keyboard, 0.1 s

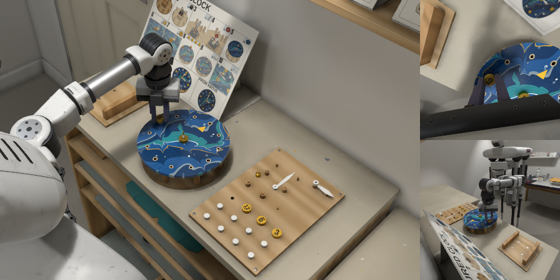R -123 944 1011, -1 100 0, 100 1 -3, 22. Base. Camera 1020, 1 72 70, 100 -2 0

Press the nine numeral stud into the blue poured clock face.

> f4 x11
